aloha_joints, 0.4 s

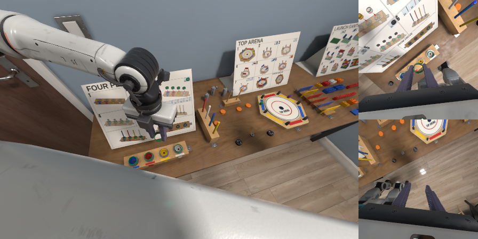R joints 114 84 -88 115 -76 112 -141, 340 -410 308, 0 0 -100, -10 -100 0, 50. L joints 103 40 -103 132 -86 80 -92, 311 130 169, 0 0 -100, -5 -100 0, 33. Torso joints 383. Base. Head 13 56. Camera 139 15 560, 54 12 -83, 22 -98 0
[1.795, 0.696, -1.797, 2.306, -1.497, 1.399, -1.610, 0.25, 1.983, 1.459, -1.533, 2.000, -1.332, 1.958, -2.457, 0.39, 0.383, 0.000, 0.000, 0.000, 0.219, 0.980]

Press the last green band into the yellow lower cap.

[1.622, 0.616, -1.956, 2.298, -1.781, 1.282, -1.506, 0.00, 2.041, 1.460, -1.598, 2.002, -1.330, 1.948, -2.458, 0.39, 0.384, 0.000, 0.000, 0.000, 0.218, 0.980]
